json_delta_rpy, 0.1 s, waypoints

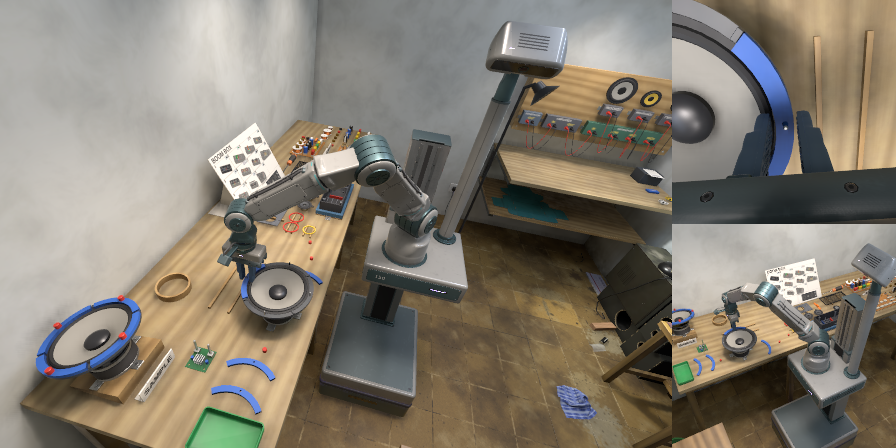R 369 -459 130, 0 0 -100, -1 -100 0, 20. Base. Camera 944 -131 848, -78 -11 -62, -22 97 10

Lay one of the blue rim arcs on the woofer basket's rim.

{"arm": {"position": {"x": 9.7, "y": 2.2, "z": 20.0}, "rotation": {"roll": -0.1, "pitch": 0.0, "yaw": 0.4}}, "base": {"forward": 0.9, "left": 0.0, "turn_left": 0.0}}
